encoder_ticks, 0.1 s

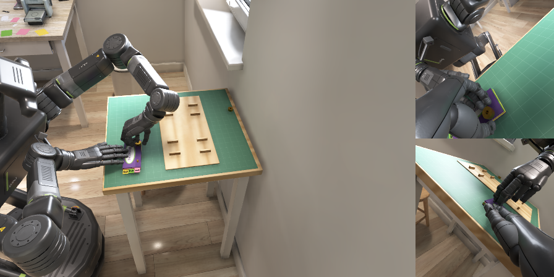R joints 127 12 -92 141 -133 75 -81, 357 101 759, 9 24 -97, 72 65 23, 30, tips 55 104 75, 27 143 97, 4 154 102, -18 145 97, -40 123 85. L joints 147 39 -118 93 147 -102 -118, 469 200 811, 0 0 -100, 97 24 0, 26, tips 14 -27 124, 24 -68 125, 6 -68 125, -10 -41 61, -22 -40 55. Torso joints 54. Base. Camera 796 -489 1563, -8 71 -70, 98 17 6
3495,2188,999,3653,536,2904,1128,30,55,104,75,27,143,97,4,154,102,-18,145,97,-40,123,85,3720,2492,703,3109,3722,891,701,26,14,-27,124,24,-68,125,6,-68,125,-10,-41,61,-22,-40,55,54,0,0,2048

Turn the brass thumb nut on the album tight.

3493,2188,998,3639,576,2890,1113,15,55,104,75,27,143,97,3,141,114,-18,137,106,-40,123,85,3707,2593,745,3152,3727,1007,958,27,14,-26,124,24,-68,125,6,-68,125,-10,-41,63,-22,-40,57,54,0,0,2048
